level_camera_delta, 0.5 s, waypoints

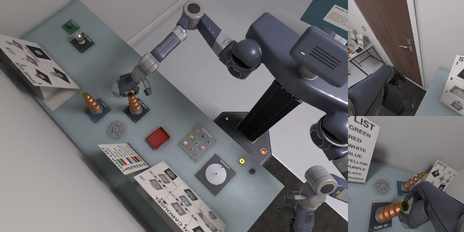R -203 1087 489, 1 100 0, -97 1 -22, 16, tips 15 24 124, 15 67 124, 7 44 66, -10 42 57, -22 41 52. L 379 974 -57, -34 94 -8, -21 0 98, 32, tips 16 -14 124, 15 -79 125, 6 -43 74, -10 -40 66, -21 -39 59. Base. Camera 1300, 0 94 33, 100 0 0

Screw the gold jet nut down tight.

R500499499499401500502t500499500i500503501m499500507r500499506l500499505 L500500500500500500499t500500500i500500500m500500499r500500500l501500500 B500500500
